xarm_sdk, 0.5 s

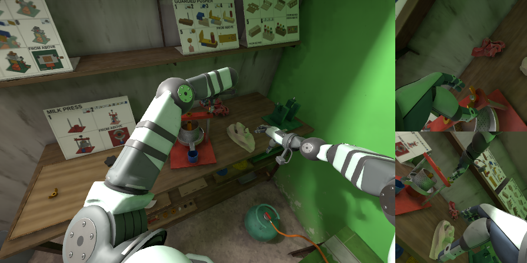R 626 83 245, 21 36 -91, 47 78 41, 81, tips 13 -10 103, 18 89 104, 3 90 105, -11 90 102. L 648 381 283, 0 0 -100, -52 -85 0, 50, tips 13 -8 105, 20 -70 106, 5 -70 105, -8 -34 55. Base. Head 37 44. Camera 123 50 704, 57 44 -69, 61 -80 0
right.set_servo_cartesian([625.7, 82.8, 245.3, 155.7, -0.3, 149.2])
right.set_gripper_position(850)
right.move_thumb(12.5, -10.4, 103.3)
right.move_index(17.7, 89.0, 104.3)
right.move_middle(3.3, 89.6, 105.3)
right.move_ring(-10.5, 89.9, 102.2)
left.set_servo_cartesian([647.9, 380.8, 282.8, -180.0, 0.1, -31.5])
left.set_gripper_position(524)
left.move_thumb(13.1, -7.7, 104.8)
left.move_index(19.9, -70.1, 105.5)
left.move_middle(5.2, -69.9, 105.3)
left.move_ring(-8.4, -33.7, 55.3)
base.move(0.0, 0.0, 0.0)
head.move(37.3, 43.5)

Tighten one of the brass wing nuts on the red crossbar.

right.set_servo_cartesian([625.5, 83.3, 245.4, 155.7, -0.3, 149.2])
right.move_thumb(12.5, -10.3, 103.3)
left.set_servo_cartesian([648.0, 382.8, 263.5, -179.9, 0.2, -38.7])
left.set_gripper_position(286)
left.move_thumb(12.1, -20.3, 104.8)
left.move_index(19.9, -59.1, 105.6)
left.move_middle(5.2, -59.1, 105.3)
left.move_ring(-8.4, -33.7, 55.4)
base.move(0.0, 0.1, 0.0)
